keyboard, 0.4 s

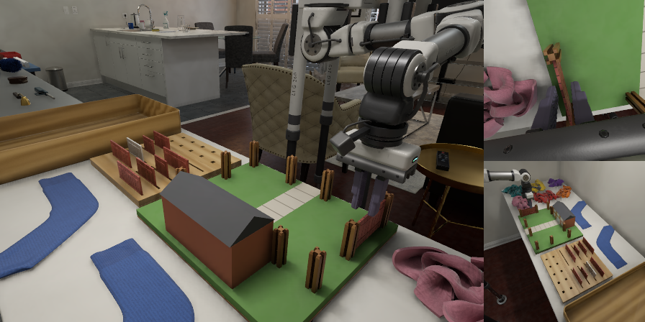R 215 300 449, 0 100 0, -68 0 73, 20. Base. Camera 406, 0 43 90, 100 0 0

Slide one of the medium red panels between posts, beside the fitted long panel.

> a66 r15 w35 e9
